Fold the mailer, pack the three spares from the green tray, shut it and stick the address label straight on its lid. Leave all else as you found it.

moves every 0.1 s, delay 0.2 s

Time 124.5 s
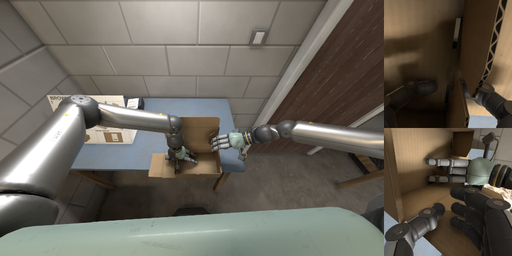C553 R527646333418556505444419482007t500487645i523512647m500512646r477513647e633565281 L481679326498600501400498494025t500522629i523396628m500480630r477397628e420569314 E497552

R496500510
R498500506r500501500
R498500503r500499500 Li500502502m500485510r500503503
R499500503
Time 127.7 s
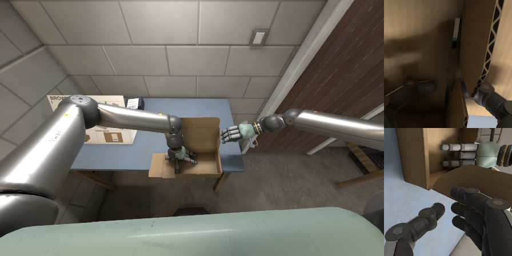C553 R544646339419559500442420490010t500485645i523513647m500513646r477513646e634562279 L481678325498600500400498494028t500523629i523397629m500478631r477398630e419568313 E497552

R499508449504504489500 L500468487t500504500i500500499m500481502r500495495
R497508448505504488500i500501500 L499458482500499500500i500499499m500505496r500496496e493474501
R494508452505504487500 L495457479500499498500m500515494r500497497e487467499
R487507466503504485500e499499502 L486465481501498492500m500516494
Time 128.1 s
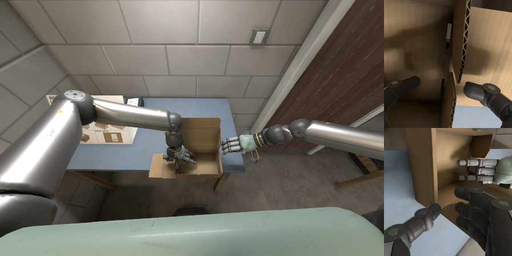C553 R543650319430571509429431489019t500481645i523518647m500518646r477518646e640561265 L480666320497600500400497494056t500529629i523399630m500455637r477398630e417561313 E497552

R480506481501504482500e490500529 L478476483501496486500m500510496r500498498
R474503495501503481500e479500552 L473484486502495482500
R472502499500503480500e466499568 L473486487502495481500
R473501501500503480500e452495577 L474487487502495481500
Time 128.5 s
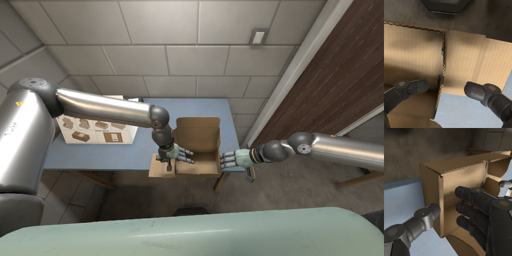C553 R538652309447583514415447491019t500481645i523518647m500518646r477518646e637560274 L474654314511599502401511490041t500529629i523398629m500471631r477399630e394554304 E497552

R474501502500503481500e437491578 L476488487502496482500
R474502503500504481500 L476488486502496482500
R473504504500504481500 L476488487502495482500
R478515510497503483500 L484492492502497488500
